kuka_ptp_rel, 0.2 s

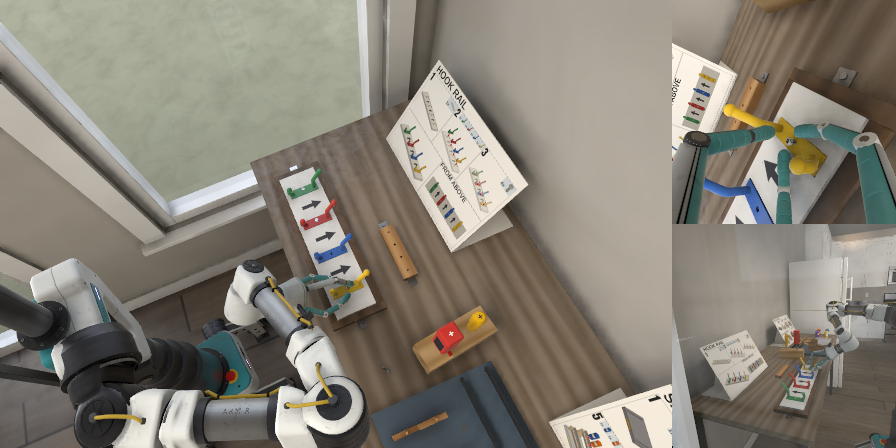R joints 102 35 -114 135 -150 94 119, 543 -125 47, 79 -13 -60, -59 15 -80, 25, tips 0 -18 200, 17 10 200, -16 9 200. Torso joints 276. Base. Camera 429 -459 1176, 15 40 -90, 85 -51 -9

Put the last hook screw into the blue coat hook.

PTP_REL {A1 2.05, A2 4.24, A3 4.77, A4 -6.77, A5 16.55, A6 -8.20, A7 -5.05}
GRIP(24.4)
SET_index({index_x -1.5, index_y 0.0, index_z 0.3})
SET_torso({t1 2.1})
